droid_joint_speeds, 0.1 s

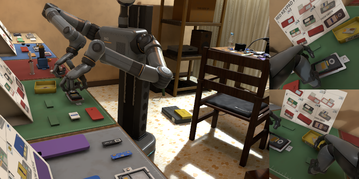R joints 109 61 -96 119 -110 68 -58, 502 -28 47, 11 32 -94, 88 -47 -6, 23, tips 17 20 107, 26 73 109, 6 44 75, -13 40 66. L joints 42 52 -31 116 50 -82 36, 605 155 45, 0 0 -100, -95 30 0, 30, tips 17 -14 108, 27 -78 109, 6 -44 75, -13 -40 67. Torso joints 464. Base. Camera 1321 948 450, -79 -52 -34, -56 82 6

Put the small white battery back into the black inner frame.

[0.00, 0.00, 0.00, 0.00, 0.00, 0.00, 0.00, 0.76, 0.000, 0.000, 0.000, 0.000, 0.000, 0.000, 0.000, 0.000, 0.000, 0.000, 0.000, 0.000, 0.13, 0.04, 0.11, -0.58, 0.22, 0.21, -0.49, 0.68, 0.000, 0.000, 0.000, 0.000, 0.000, 0.000, 0.000, 0.000, 0.000, 0.000, 0.000, 0.000, 0.000, 0.000, 0.000, 0.00]
